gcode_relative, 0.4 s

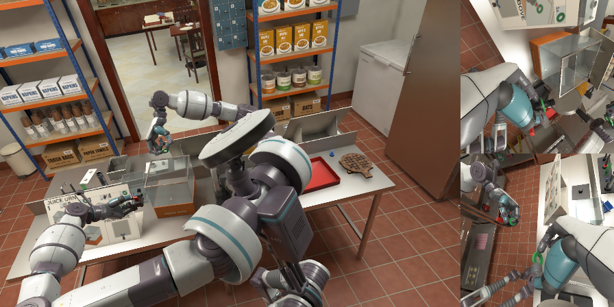R 615 -110 439, -77 22 -60, 60 57 -56, 14, tips 25 33 134, 26 80 135, 9 55 83. L 595 115 340, -45 -89 9, -21 20 96, 10, tips 22 -37 153, 24 -77 154, 9 -56 79. Base. Camera -302 519 1191, 51 -61 -61, -82 -57 -11

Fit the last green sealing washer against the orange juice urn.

T1 G91 G1 X0.0 Y0.0 Z0.0 A0.0 B0.0 C0.0 S0.0
T2 G91 G1 X0.0 Y0.0 Z0.0 A0.0 B0.0 C0.0 S0.0
M100 (base) 53.4 40.3 -2.0
